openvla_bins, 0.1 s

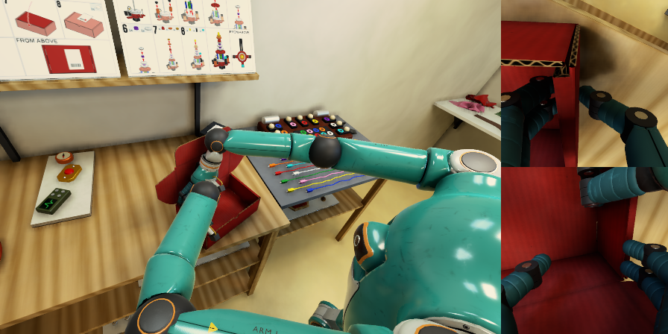R -177 116 770, -37 80 47, -61 18 -77, 70, tips 0 -42 145, 12 45 146, -12 44 146. L -180 209 740, -30 60 74, -69 40 -60, 5, tips 0 1 144, 12 -22 147, -12 -21 147. Base. Camera 701, 15 -73 -66

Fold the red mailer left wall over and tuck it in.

128 129 129 128 128 128 116 128 128 128 128 127 128 128 128 128 128 128 128 128 128 128 0 128 128 128 128 128 128 128 128 128 128 128 128
